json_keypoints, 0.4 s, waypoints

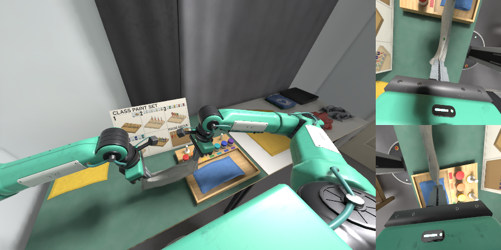R 411 -188 176, 0 21 -98, 100 0 0, 2. L 411 20 178, 0 -21 -98, -100 0 0, 2. Base. Camera 133 -34 644, 69 -29 -66, -39 -92 0
{"right": {"points": [411.3, -212.9, 293.2, 400.3, -187.6, 175.9, 422.7, -187.6, 175.9]}, "left": {"points": [410.8, 45.2, 295.0, 400.2, 19.6, 177.7, 422.4, 19.6, 177.8]}, "base": [0.0, 0.0, 0.000]}

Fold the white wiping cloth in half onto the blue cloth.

{"right": {"points": [415.1, -300.3, 292.5, 405.7, -275.3, 175.1, 425.7, -275.2, 175.2]}, "left": {"points": [413.0, -42.5, 295.6, 403.6, -68.6, 178.4, 423.6, -68.6, 178.5]}}
